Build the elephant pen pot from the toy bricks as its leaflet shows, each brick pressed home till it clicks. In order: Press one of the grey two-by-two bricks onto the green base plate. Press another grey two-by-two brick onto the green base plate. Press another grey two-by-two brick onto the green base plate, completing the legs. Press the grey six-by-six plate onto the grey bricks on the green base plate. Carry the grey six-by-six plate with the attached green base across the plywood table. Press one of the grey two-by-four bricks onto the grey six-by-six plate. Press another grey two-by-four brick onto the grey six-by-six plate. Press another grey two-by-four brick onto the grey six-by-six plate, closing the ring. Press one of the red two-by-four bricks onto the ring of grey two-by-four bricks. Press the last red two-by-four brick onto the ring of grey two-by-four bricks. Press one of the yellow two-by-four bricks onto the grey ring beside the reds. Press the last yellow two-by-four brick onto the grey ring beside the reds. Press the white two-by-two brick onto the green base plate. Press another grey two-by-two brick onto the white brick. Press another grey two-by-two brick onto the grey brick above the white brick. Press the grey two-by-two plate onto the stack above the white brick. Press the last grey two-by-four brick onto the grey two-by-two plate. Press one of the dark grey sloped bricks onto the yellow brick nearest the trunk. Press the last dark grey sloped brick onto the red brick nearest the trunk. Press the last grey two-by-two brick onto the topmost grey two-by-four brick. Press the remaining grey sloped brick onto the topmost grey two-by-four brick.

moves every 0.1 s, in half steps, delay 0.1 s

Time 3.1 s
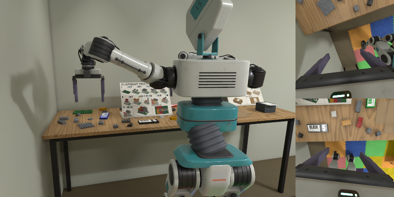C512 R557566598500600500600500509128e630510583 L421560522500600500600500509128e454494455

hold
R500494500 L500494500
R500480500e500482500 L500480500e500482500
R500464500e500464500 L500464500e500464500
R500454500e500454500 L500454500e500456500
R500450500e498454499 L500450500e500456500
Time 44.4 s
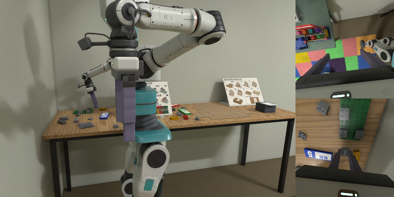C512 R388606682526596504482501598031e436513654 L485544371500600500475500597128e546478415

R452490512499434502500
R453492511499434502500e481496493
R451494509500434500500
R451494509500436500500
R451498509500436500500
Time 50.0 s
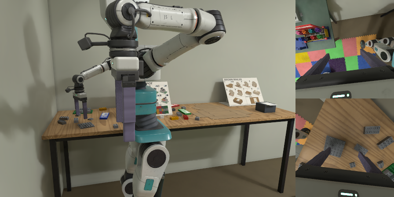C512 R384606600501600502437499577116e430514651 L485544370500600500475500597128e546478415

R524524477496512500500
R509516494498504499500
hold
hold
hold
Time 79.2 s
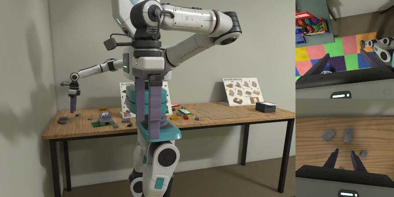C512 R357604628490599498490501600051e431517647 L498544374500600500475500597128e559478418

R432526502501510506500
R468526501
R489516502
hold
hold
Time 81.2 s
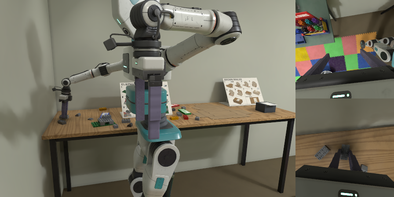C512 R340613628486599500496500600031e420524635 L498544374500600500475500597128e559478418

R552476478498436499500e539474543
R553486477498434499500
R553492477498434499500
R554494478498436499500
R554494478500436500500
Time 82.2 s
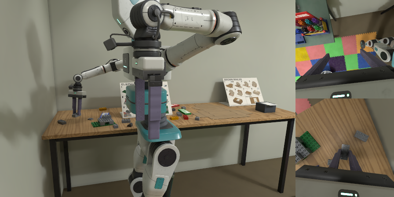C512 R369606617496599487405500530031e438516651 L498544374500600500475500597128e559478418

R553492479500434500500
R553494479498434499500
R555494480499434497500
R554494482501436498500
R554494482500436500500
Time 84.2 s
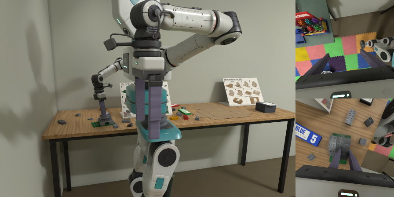C512 R423603598513599506543500410031e449513657 L498544374500600500475500597128e559478418

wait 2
R500500500
hold
R498502499502502501500
R497504493502504501500
R498504489501504503500
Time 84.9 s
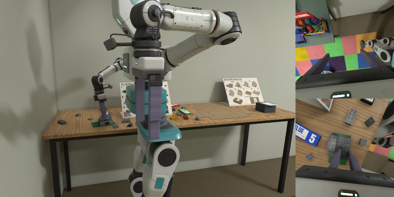C512 R423606598513599506544500410031e448514657 L498544374500600500475500597128e559478418

R498506492501504503500
R499508497
R500508500
R500508500
R500506500
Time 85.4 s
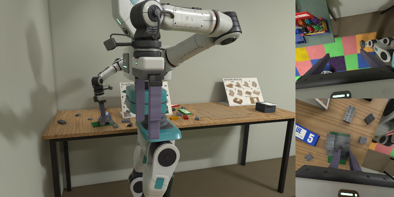C512 R423607596512599506541501409031e446515656 L498544374500600500475500597128e559478418

R500506500
R500512500
R502518501
R502526501
R502530501
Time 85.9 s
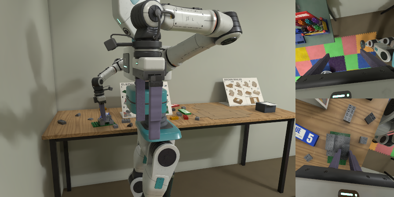C512 R423609596511599507541501409031e446515656 L498544374500600500475500597128e559478418

R502526501497500501490
R503520502500500500468
hold
hold
hold
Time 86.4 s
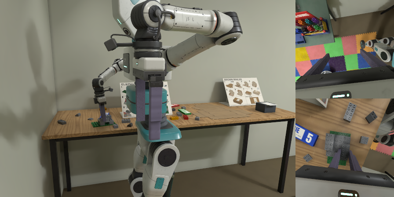C512 R423610596510599507541502409031e445516655 L498545374500600500475500597128e559478418

hold
hold
hold
R502510501
R503504499498500496512
R503502499
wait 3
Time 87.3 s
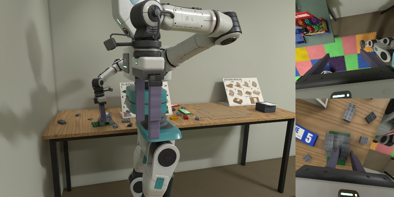C512 R423610596511599506541501409043e445516655 L498544374500600500475500597128e559478418

hold
R502498501
R502476501
R493452500500502500508
R456452503498518503500
R416466506497534508500
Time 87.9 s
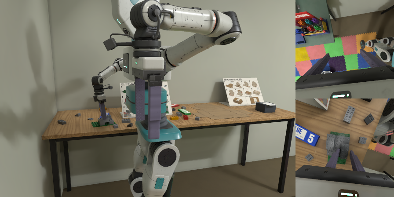C512 R423605596511599506541501409043e447514656 L498544374500600500475500597128e559478418

R393486508496544510500
R386504508498546511500
R384512507500546512500e457506478
R384512507500546514500
R383510509500548514500
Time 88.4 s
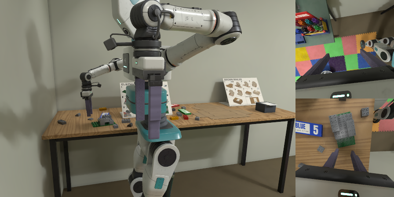C512 R395601598504600500503500400051e440515653 L498544374500600500475500597128e559478418

R384512512501548513500
R384512512504546512500
R384512512506546513500
R387518511508546514500
R395524512506544513500
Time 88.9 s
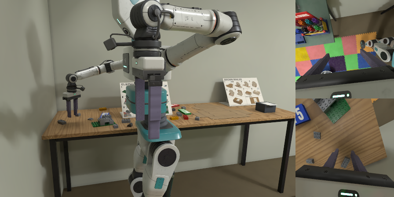C512 R363604601494600503459500409051e426519642 L498544374500600500475500597128e559478418

R431526508505528508500
R468526506504512505500
R489518502502504504500
hold
hold
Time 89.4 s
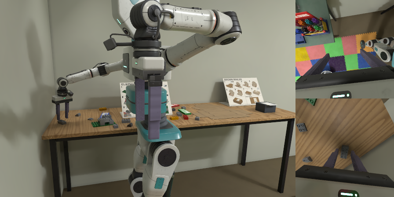C512 R347610603490599508439500421051e418524632 L498544374500600500475500597128e559478418

hold
R500518500
R502532501e495508492
R500530500e497506493
R501520498500502500460e498502496
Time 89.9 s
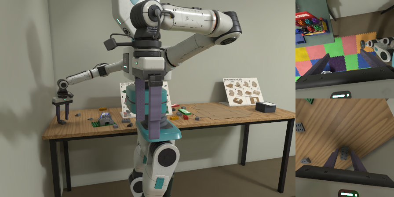C512 R347614603489599508439500421051e418525631 L498544374500600500475500597128e559478418

R502512501500502500460e499506497
R499502502500500500460e500500500
R500500500e500498500
R498500499500500500460
R500500500500500500490
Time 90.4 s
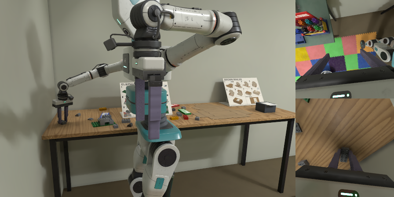C512 R347616603489599508439500421031e417525630 L498544374500600500475500597128e559478418

R500498500500500500490
R500486500500500500490
R504472500500504500500
R524464503500528500500
R543462503500554500500
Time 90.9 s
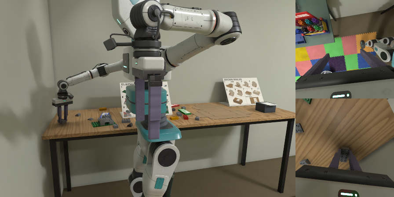C512 R348614603490599508438500422031e418524631 L498544374500600500475500597128e559478418

R552472507500564500500
R555482506501566498500
R556488505501566498500
R554488504501566498500
R555488506498566499500
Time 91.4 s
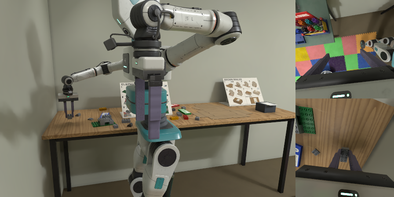C512 R361606604495599513405500468031e423521639 L498544374500600500475500597128e559478418

R556490505498566499500e521486523
R554490504501566498500
R554488504501566498500
R554490504500566500500
R556490502498568499500
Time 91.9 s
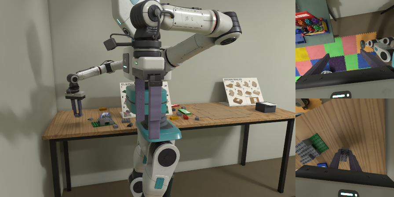C512 R376603606504599514405500530031e429519644 L498544374500600500475500597128e559478418

R554488504498568499500
R553488503501566498500
R553490503501566498500
R556488502498566499500
R554488501498566499500
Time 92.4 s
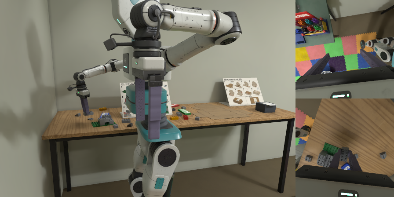C512 R391600606511599508441500581031e437517651 L498544374500600500475500597128e559478418

R554490501501566498500
R551490502501566498500
R551490502500566500500
R553492503500566500500
R553494503498566499500
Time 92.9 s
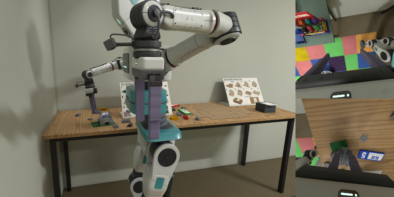C512 R404597607514599501494500600031e449512657 L498544374500600500475500597128e559478418

R551496502498566499500
R551496502500566500500
R551494502500566500500
R551496502498566499500e561480508
R550502503499566497500
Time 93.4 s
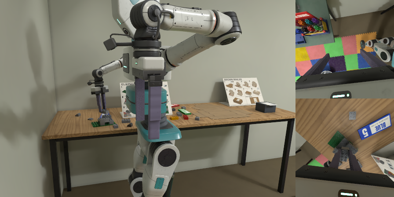C512 R420596608511599492559500581031e465505662 L498544374500600500475500597128e559478418

R546506503500562500500
R537514502500548500500
R523522501498530499500
R509522501499514497500
R502516501
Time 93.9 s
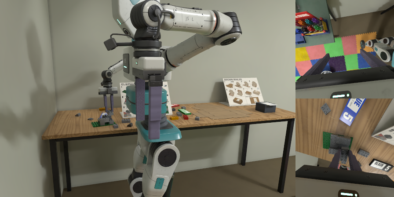C512 R431598608506599487590500543031e477500663 L498544374500600500475500597128e559478418

R500508500502500501500
hold
hold
R500500500
R500504500
